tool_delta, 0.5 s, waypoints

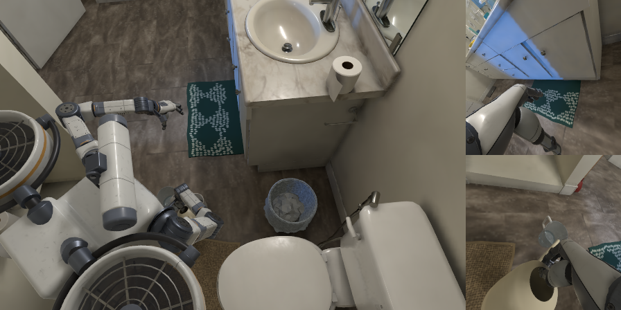R -299 1373 455, 26 92 -30, -75 39 53, 0, tips 14 49 121, 16 63 124, 3 63 124, -13 55 119, -27 63 109. L -319 1053 797, 0 100 1, -64 0 -77, 96, tips 15 12 123, 21 -106 124, 4 -106 125, -13 -107 122, -28 -104 102. Camera 1645, -2 87 49, 100 3 0

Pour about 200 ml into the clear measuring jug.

R500499499501500500500t501521489i504475489m501492497r501499500l500500500 L500500500
